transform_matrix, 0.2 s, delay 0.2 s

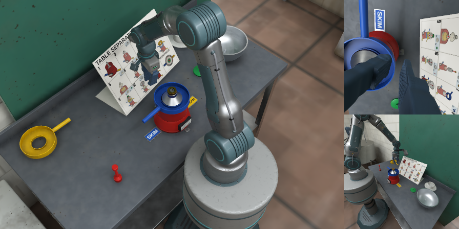R 461 -185 245, 0 -2 -100, 89 -46 1, 18. Base. Camera -122 645 1442, 28 -49 -82, -87 -49 0
matrix: 0.456 0.890 0.004 0.461 0.890 -0.456 -0.016 -0.185 -0.012 0.011 -1.000 0.245; gripper: 0.018
base: 0.000 0.000 0.000

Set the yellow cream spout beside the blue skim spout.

matrix: -0.109 0.994 0.015 0.517 0.994 0.109 -0.003 -0.097 -0.005 0.014 -1.000 0.231
